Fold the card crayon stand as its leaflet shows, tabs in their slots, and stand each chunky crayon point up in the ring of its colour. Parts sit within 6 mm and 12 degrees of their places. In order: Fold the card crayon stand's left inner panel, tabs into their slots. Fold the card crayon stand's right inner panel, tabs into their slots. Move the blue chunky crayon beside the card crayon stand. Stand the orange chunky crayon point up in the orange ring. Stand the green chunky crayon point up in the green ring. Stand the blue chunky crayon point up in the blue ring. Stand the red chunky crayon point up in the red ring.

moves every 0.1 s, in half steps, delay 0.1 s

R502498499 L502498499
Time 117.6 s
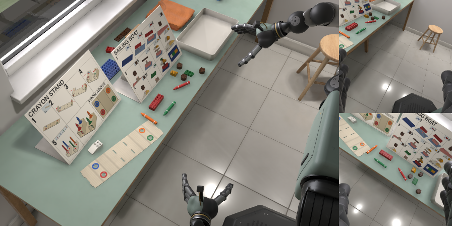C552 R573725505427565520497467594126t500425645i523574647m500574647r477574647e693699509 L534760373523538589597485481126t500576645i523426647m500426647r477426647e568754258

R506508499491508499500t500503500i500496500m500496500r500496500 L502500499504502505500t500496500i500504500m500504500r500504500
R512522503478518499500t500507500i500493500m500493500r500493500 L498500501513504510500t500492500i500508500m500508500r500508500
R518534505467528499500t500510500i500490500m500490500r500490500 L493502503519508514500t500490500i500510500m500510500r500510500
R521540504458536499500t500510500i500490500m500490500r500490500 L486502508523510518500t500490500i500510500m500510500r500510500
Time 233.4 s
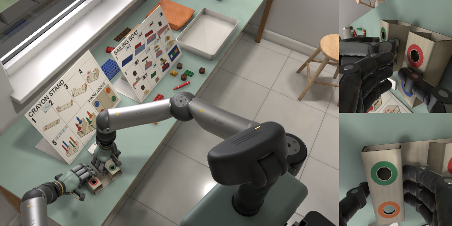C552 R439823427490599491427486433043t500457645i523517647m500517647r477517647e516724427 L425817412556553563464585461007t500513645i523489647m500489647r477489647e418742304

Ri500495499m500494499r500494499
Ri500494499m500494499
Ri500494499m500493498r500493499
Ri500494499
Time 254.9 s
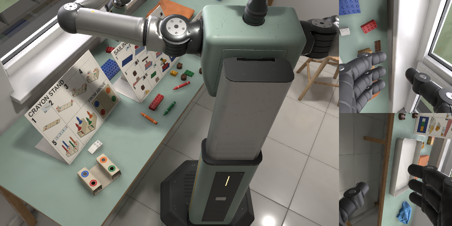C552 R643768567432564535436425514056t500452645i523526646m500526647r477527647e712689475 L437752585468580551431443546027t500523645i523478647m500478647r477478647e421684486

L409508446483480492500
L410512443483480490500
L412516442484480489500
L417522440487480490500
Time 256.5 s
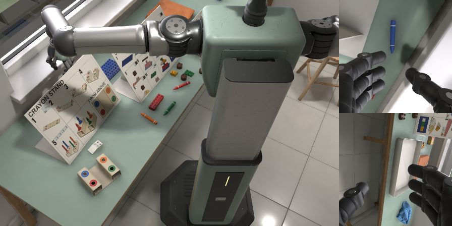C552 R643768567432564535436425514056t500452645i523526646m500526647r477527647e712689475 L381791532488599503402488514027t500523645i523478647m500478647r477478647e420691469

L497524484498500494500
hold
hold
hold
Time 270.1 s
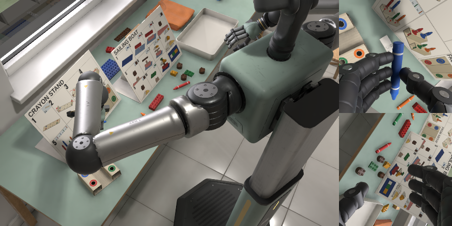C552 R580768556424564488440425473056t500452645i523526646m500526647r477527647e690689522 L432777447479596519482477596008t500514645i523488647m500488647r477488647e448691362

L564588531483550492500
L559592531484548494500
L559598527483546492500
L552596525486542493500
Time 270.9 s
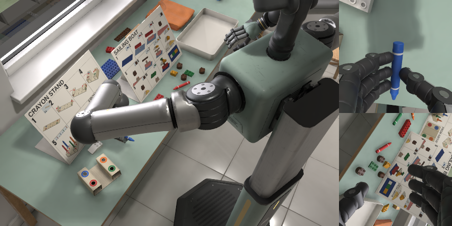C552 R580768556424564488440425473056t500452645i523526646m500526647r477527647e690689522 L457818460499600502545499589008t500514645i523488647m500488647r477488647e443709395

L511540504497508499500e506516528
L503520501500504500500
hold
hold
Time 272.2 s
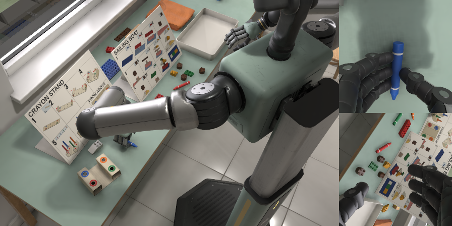C552 R580768556424564488440425473056t500452645i523526646m500526647r477527647e690689522 L459830461500600500552500586008t500514645i523488647m500488647r477488647e445714402

L501498497
hold
hold
hold
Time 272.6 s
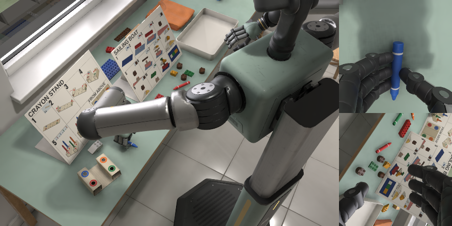C552 R580768556424564488440425473056t500452645i523526646m500526647r477527647e690689522 L459830461500600500552500586008t500514645i523488647m500488647r477488647e445715402

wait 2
Lt500494498i500502499m500502499r500503499
Lt500498500i500501500m500501500r500501500
Lt500501500i500499500m500499500r500499500
hold
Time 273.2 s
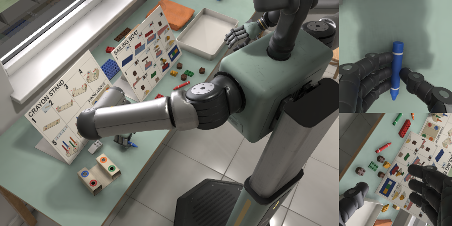C552 R580768556424564488440425473056t500452645i523526646m500526647r477527647e690689522 L459830461500600500552500586009t500515645i523487647m500488647r477488647e445715402

Lt500501500i500499500m500499500r500499500
Lt500501500i500499500m500499500r500499500
Lt500504500i500496500m500496500r500496500
Lt500508500i500493500m500493500r500493500
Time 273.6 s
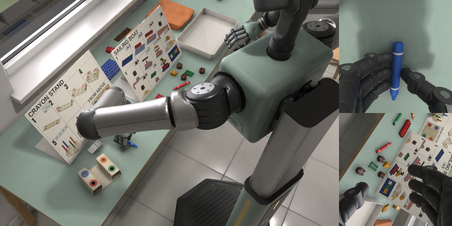C552 R580768556424564488440425473056t500452645i523526646m500526647r477527647e690689522 L459830461500600500552500586012t500516645i523486647m500486647r477487647e445715402

Lt500509500i500491500m500491500r500491500
Lt500506500
hold
hold
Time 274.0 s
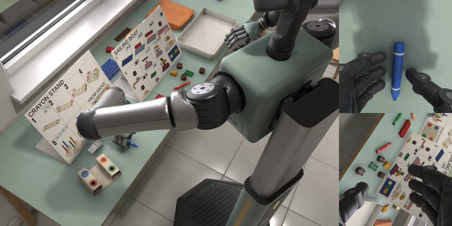C552 R580768556424564488440425473056t500452645i523526646m500526647r477527647e690689522 L459830461500600500552500586028t500524645i523478647m500478647r477478647e445715402

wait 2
L500494500
L500478500
L500458500
L503442507
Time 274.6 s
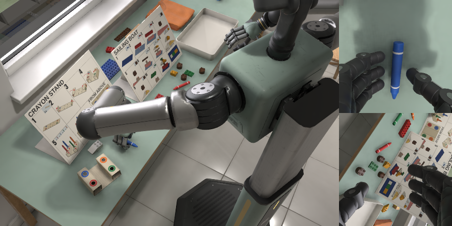C552 R580768556424564488440425473056t500452645i523526646m500526647r477527647e690689522 L459828461500600500552500586030t500524645i523477647m500477647r477477647e444714401

L507432521
L509436527
L508448525
L504470514
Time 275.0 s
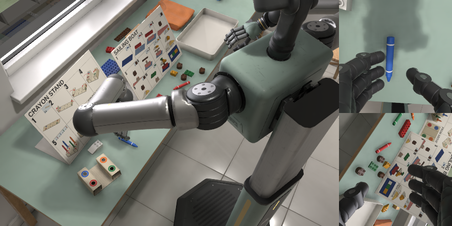C552 R580768556424564488440425473056t500452645i523526646m500526647r477527647e690689522 L460815465500600500551500586030t500524645i523477647m500477647r477477647e443709402

L502490504
hold
hold
hold
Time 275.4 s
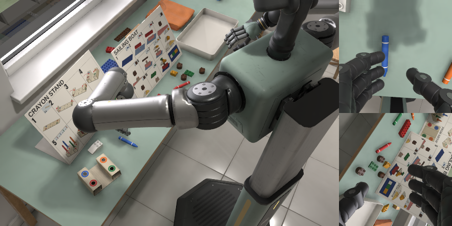C552 R580768556424564488440425473056t500452645i523526646m500526647r477527647e690689522 L461811467500600500551500586030t500524645i523477647m500477647r477477647e443707403

hold
Lt500503501i500495501m500497501r500494501
Lt500517504i500478503m500484503r500481503
Lt500532504i500450499m500466503r500453500
Lt500544499i500438489m500457499r500431484
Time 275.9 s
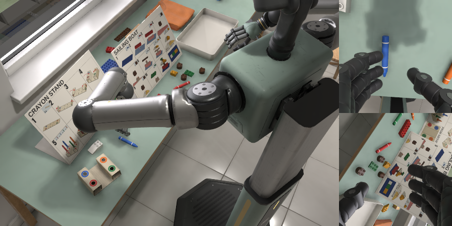C552 R580768556424564488440425473056t500452645i523526646m500526647r477527647e690689522 L461811467500600500552500586038t500528647i523470648m500473648r477471648e443707403

Lt500536497i500449484m500464496r500441480
hold
Lt500513496i500487491r500486490
Lt500508497i500490492
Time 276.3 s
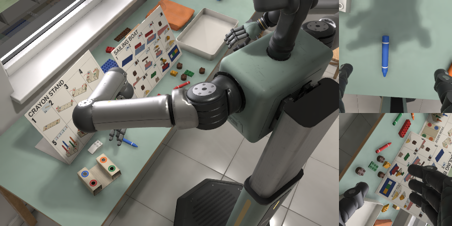C552 R580768556424564488440425473056t500452645i523526646m500526647r477527647e690689522 L461811467500600500552500586123t500569647i523407637m500429648r477402633e443707403

Lt500504498
L504484505498502496500t500498499m500504500
L511464519493504490500t500493500m500507500
L522460545490506487500t500491500m500510500e503476566
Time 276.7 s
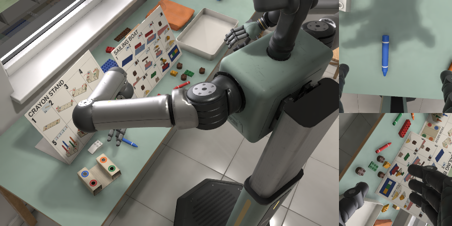C552 R580768556424564488440425473056t500452645i523526646m500526647r477527647e690689522 L461810467501600500552500585126t500574645i523398630m500427647r477398629e443707404

L533470571489508485500t500490500m500510500e510464604
L540488587489508485500t500491500m500510500e523470625
L545506594489508485500t500492500m500510500e539484631
L542522587489508485500t500494500m500511500e551504619
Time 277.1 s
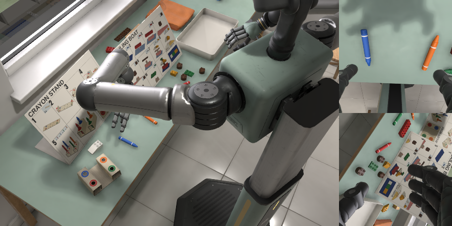C552 R580768556424564488440425473056t500452645i523526646m500526647r477527647e690689522 L468804481511599492556501583105t500563645i523398629m500440647r477398629e445701423

L534530575492508486500t500494499m500511499e557520606
L524536551493508488500t500493499m500511499
L515536530493506490500t500493500m500511500
L506526515497504493500t500492500m500511501
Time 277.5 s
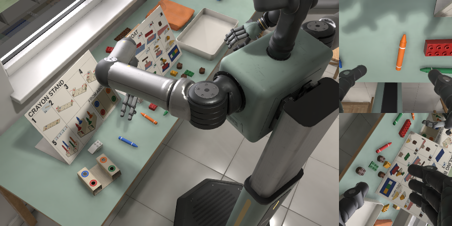C552 R580769556424564488440425473056t500452645i523526646m500526647r477527647e690689522 L476811498521596483562501579085t500556645i523398629m500453646r477398629e457704446

L502512504498502496500t500491500m500511500
Lt500491500m500512500
Lt500491500m500512500
Lt500491500m500512500
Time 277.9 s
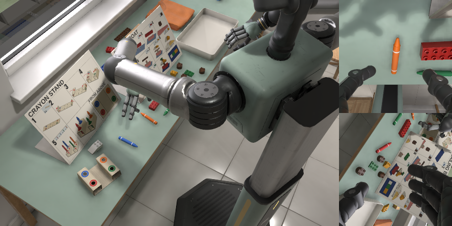C552 R580768556424564488440425473056t500452645i523526646m500526647r477527647e690689521 L477814500524595480563500578063t500547645i523398629m500466647r477398629e461707451

Lt500491500m500511500
Lt500490500m500505500
Lt500489500m500504500
Lt500488500
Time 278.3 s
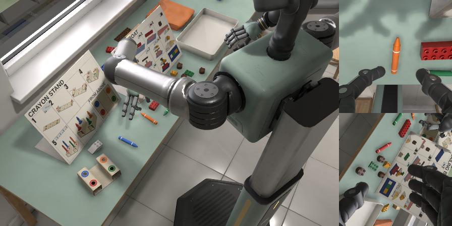C552 R580768556424564488440425473056t500452645i523526646m500526647r477527647e690689522 L477814500524595480563500578041t500537645i523398629m500479647r477398629e461707451

Lt500488500
Lt500496499m500507498
Lt500498500m500501500
L500502496t500497499m500499500
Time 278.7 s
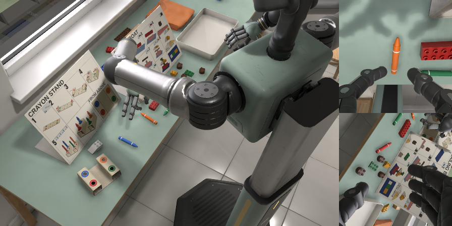C552 R580768556424564488440425473056t500452645i523526646m500526647r477527647e690689522 L477814500524595480563500578026t500525645i523398629m500481646r477398629e461707451

L502506495t500496499m500502499
L504510494t500490497i500505504m500512495r500503502
L505510496t500498500i500499500m500498500r500500499
L504512494t500498500i500499500m500501500r500500499
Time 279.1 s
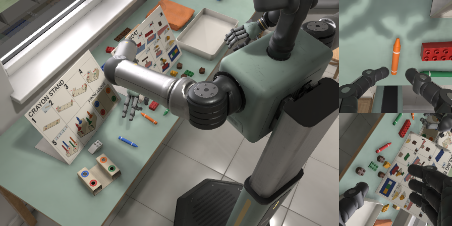C552 R580768556424564488440425473056t500452645i523526646m500526647r477527647e690689522 L477816499524595480563500578018t500522644i523399630m500486645r477398630e461707451

L504514494502502499500t500502501m500492503r500498498
L504514494t500501501r500499500
L504514494
L504516494i500498498r500499500
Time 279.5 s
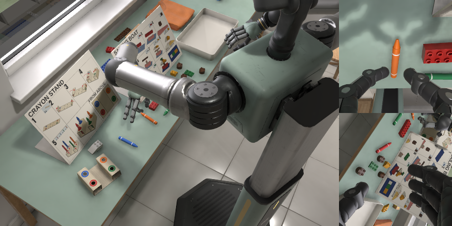C552 R580768556424564488440425473056t500452645i523526646m500526647r477527647e690689522 L478819499524595481564500577021t500521644i523399630m500482646r477398629e462709451

L504518494
L502518495500502500500
L502516495
L501514497
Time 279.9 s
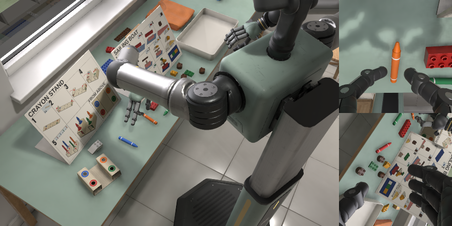C552 R580768556424564488440425473056t500452645i523526646m500526647r477527647e690689522 L479823498524595480564500577023t500521645i523399631m500481647r477398630e463712451

L501514497
L501512497
L501510497
L499508498
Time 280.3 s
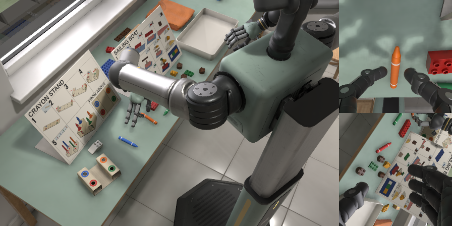C552 R580768556424564488440425473056t500452645i523526646m500526647r477527647e690689522 L479826498524595480564500577023t500521645i523399631m500481647r477398630e464714452

L498508496
hold
hold
L501498497
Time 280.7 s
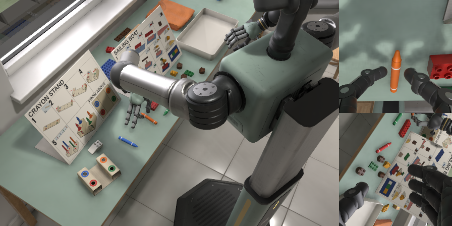C552 R580768556424564488440425473056t500452645i523526646m500526647r477527647e690689522 L479828498524595480564500577023t500521645i523399631m500481647r477398630e465715452

hold
L499500498
L499504498
L501508497
L501510497
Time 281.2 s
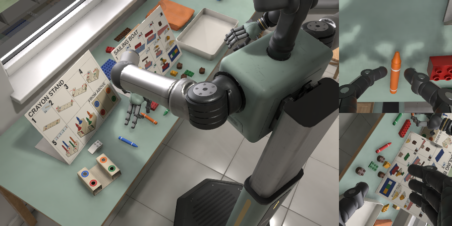C552 R580768556424564488440425473056t500452645i523526646m500526647r477527647e690689522 L479829498524595480564500577023t500521645i523399631m500481647r477398630e466715453

L501510497
L500510496
L500510496
L500498496
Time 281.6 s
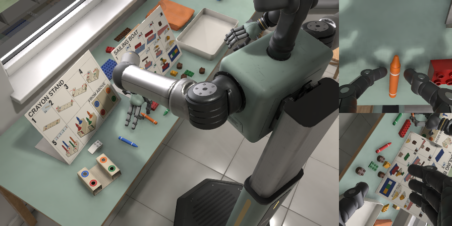C552 R580768556424564488440425473056t500452645i523526646m500526647r477527647e690689522 L479830498524595480564499577023t500521645i523399631m500481646r477398630e467716453

hold
hold
hold
hold
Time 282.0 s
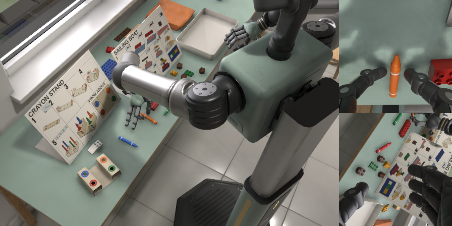C552 R580768556424564488440425473056t500452645i523526646m500526647r477527647e690689522 L479830498524595480564499577023t500521645i523399631m500480647r477398630e467716453

hold
Lt500498500i500498498m500502500r500499499
Lt500495500m500505500
hold
Lt500495500i500498498m500505500
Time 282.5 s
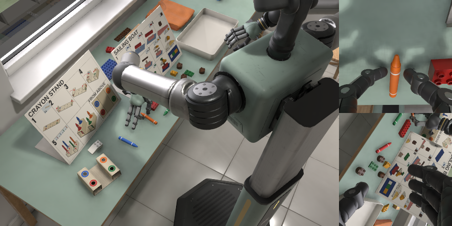C552 R580768556424564488440425473056t500452645i523526646m500526647r477527647e690689522 L479830498524595480564500577020t500520645i523399631m500482647r477399630e467716453

Lt500495500m500505500
Lt500495500m500505500
Lt500495500m500502500
L498500496t500498499i500498498m500505498r500499499
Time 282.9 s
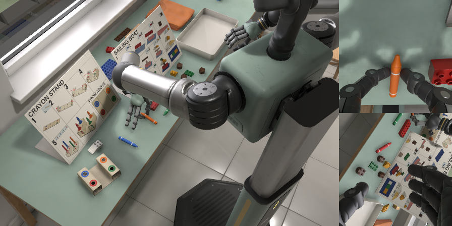C552 R580768556424564488440425473056t500452645i523526646m500526647r477527647e690689522 L479830498524595480564500577011t500515645i523400632m500487647r477399631e467716453

Lt500495498i500501501m500510496r500502501
L498502496t500495497i500505504m500511495r500506505
Lt500493497i500507505m500511496r500507506
L501504497i500507505r500506504
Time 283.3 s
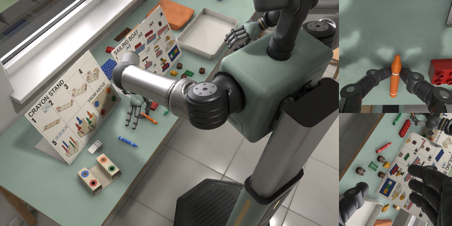C552 R580768556424564488440425473056t500452645i523526646m500526647r477527647e690689522 L479830498524595480564499577009t500514645i523402633m500488646r477403634e467716453

Li500507505r500504503
Li500507504r500504502
L500502496i500507504r500505503
hold
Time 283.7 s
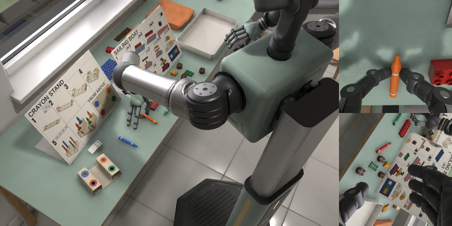C552 R580768556424564488440425473056t500452645i523526646m500526647r477527647e690689522 L479830498524595480564499577008t500514644i523411640m500488646r477409639e467716453

Li500506503r500505503
hold
hold
L501486497i500505503r500503501
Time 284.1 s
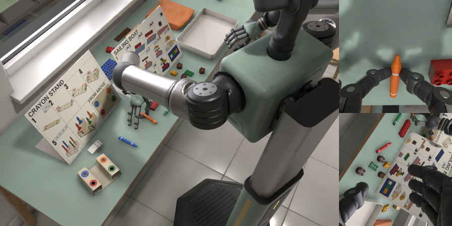C552 R580768556424564488440425473056t500452645i523526646m500526647r477527647e690689522 L479830498524595480564499577008t500514644i523416642m500488646r477415642e467716453

L501470497
L499454498
L500448496i500501500r500503501
L500466496r500504502
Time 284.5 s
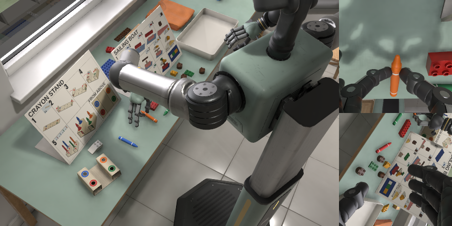C552 R580768556424564488440425473056t500452645i523526646m500526647r477527647e690689522 L479825498524595480564500577008t500514645i523421645m500488647r477419643e464713452

L500488496
L501498497i500501500
hold
L500496496500498500500
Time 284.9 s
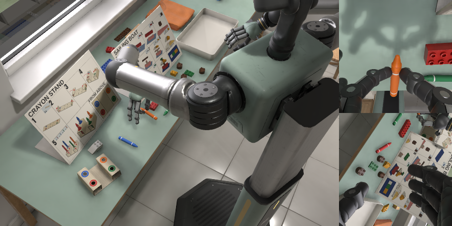C552 R580768556424564488440425473056t500452645i523526646m500526647r477527647e690689522 L479821498524595480564500577008t500514645i523422645m500488647r477422645e462710450

L502488484497486497500
L503478471492472492500
L503474457488460488500
L502472449486452487500e465492450
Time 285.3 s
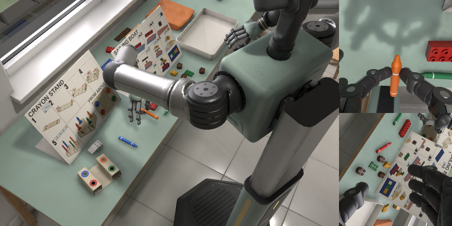C552 R580768556424564488440425473056t500452645i523526646m500526647r477527647e690689522 L480818495528594480556501583008t500514645i523423645m500488647r477422645e459710447

L500474445483446486500e465494443
L500476444481442482500e466504432
L499478442481440482500
L497478442479440483500
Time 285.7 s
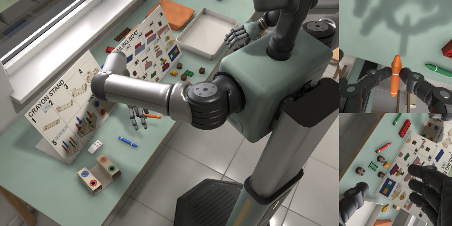C552 R580768556424564488440425473056t500452645i523526646m500526647r477527647e690689522 L480813484545588484520508598008t500514645i523423645m500488647r477422645e451710433

L498480444479442483500
L496482445479442483500
L494482446479442483500
L493482449479442481500
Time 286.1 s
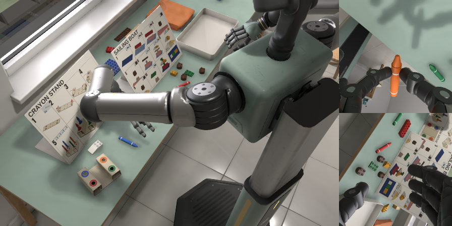C552 R580768556424564488440425473056t500452645i523526646m500526647r477527647e690689522 L480808473560580494477524595008t500514645i523423645m500488647r477422645e445712414

L493482449479442481500
L491482449477442482500
L490482452476444480500
L488484453474444481500
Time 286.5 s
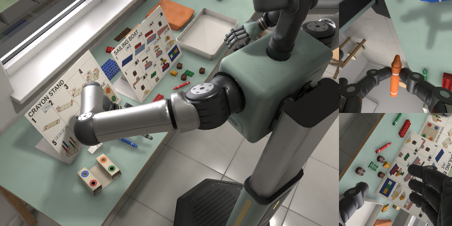C552 R580768556424564488440425473056t500452645i523526646m500526647r477527647e690689522 L478804463569572510445543571008t500514645i523423645m500488647r477422645e444712393

L488484453474444481500
L487484454473446479500
L485486456473446477500
L484486459473448477500
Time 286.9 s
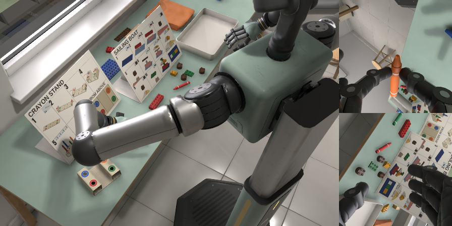C552 R580768556424564488440425473056t500452645i523526646m500526647r477527647e690689522 L475801453571565526430563533008t500514645i523423645m500488647r477422645e446709375

L482486458472448475500
L481486460471450473500
L479486461468452472500
L476486465468452472500
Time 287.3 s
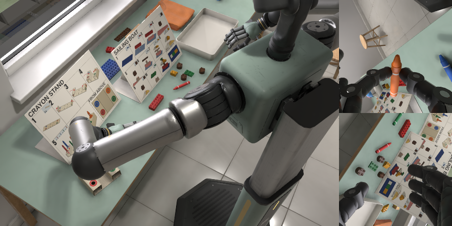C552 R580768556424564488440425473056t500452645i523526646m500526647r477527647e690689522 L471798445569560540438578491008t500514645i523423645m500488647r477422645e449704363

L477488466468452470500
L475490467469454468500
L471492469468456466500
L468492472467458464500
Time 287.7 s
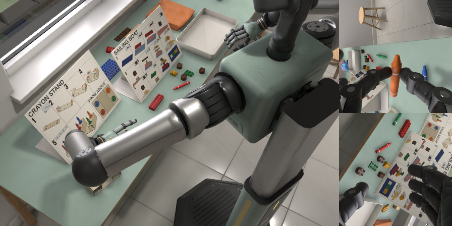C552 R580768556424564488440425473056t500452645i523526646m500526647r477527647e690689522 L465795438566556550466582453008t500514645i523423645m500488647r477422645e452698356

L466492476469458463500
L466494477470460461500
L463496479469462459500
L460498482469464459500
